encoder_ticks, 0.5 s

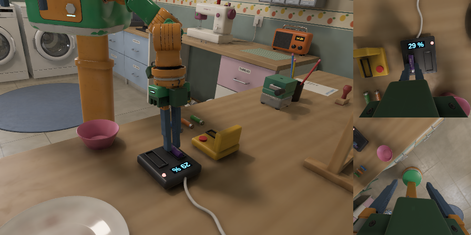R joints 130 -2 -98 66 -49 98 -111, 328 28 303, 0 0 -100, 0 -100 0, 80. L joints 53 47 -36 56 50 -88 38, 434 397 46, 11 12 -99, 67 -74 -2, 12. Torso joints 752. Camera 895 432 350, -89 -6 -45, -10 99 8
3531,2021,937,2799,1485,3166,780,80,2646,2588,1633,2688,2617,1051,2477,12,752

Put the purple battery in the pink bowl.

3532,2024,937,2803,1486,3166,782,80,2640,2609,1644,2789,2628,987,2534,0,752
